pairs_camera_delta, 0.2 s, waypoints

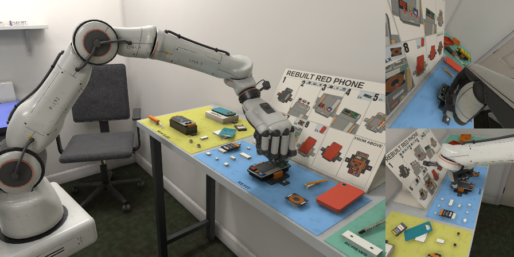R 238 99 863, 4 95 31, 56 24 -79, 0, tips 25 53 155, 26 80 156, 9 62 105, -14 57 94, -30 55 85. Camera 433, -2 -93 -35

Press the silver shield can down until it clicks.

position x=+0 y=+4 z=+2 rotation rx=+0.0 ry=+0.0 rz=+0.1 thumb thumb_x=+0 thumb_y=+0 thumb_z=+0 index index_x=+0 index_y=+0 index_z=+0 middle middle_x=+0 middle_y=+0 middle_z=+0 ring ring_x=+0 ring_y=+0 ring_z=-1 little little_x=+0 little_y=+0 little_z=+0
